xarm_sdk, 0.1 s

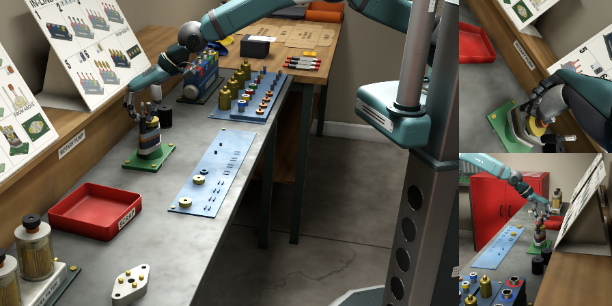R 217 740 937, 4 5 -100, 19 98 6, 13, tips 16 33 124, 21 61 125, 4 61 125. Base. Camera -1128 938 1472, 86 -28 -42, -29 -96 3
arm.set_servo_cartesian([216.7, 740.5, 937.0, 176.8, 1.7, 169.1])
arm.set_gripper_position(116)
arm.move_thumb(15.5, 33.0, 124.1)
arm.move_index(21.5, 61.2, 125.3)
arm.move_middle(3.7, 61.0, 124.8)
base.move(0.0, 0.0, 0.0)

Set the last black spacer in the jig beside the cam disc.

arm.set_servo_cartesian([216.7, 740.4, 937.0, 176.8, 1.8, 168.9])
arm.set_gripper_position(231)
arm.move_thumb(15.5, 26.6, 124.1)
arm.move_index(21.5, 67.8, 125.3)
arm.move_middle(3.7, 68.1, 124.8)
base.move(-0.1, 0.0, 0.0)
